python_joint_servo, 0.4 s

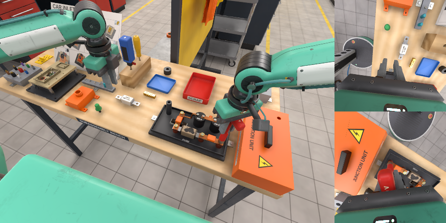R joints 121 22 -121 119 -72 62 49, 455 -58 124, 0 -1 -100, -59 81 -1, 21. L joints 96 70 -88 119 96 -96 -44, 483 354 169, 0 0 -100, 100 -6 0, 18. Torso joints 660. Base. Camera 128 26 546, 60 21 -77, 32 -95 0
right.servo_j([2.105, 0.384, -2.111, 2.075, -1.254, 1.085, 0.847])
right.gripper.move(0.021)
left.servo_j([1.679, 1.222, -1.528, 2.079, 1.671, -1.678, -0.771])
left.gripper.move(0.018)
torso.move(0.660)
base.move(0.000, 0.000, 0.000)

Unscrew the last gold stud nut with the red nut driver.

right.servo_j([2.028, 0.424, -2.022, 2.080, -1.309, 1.161, -0.099])
right.gripper.move(0.000)
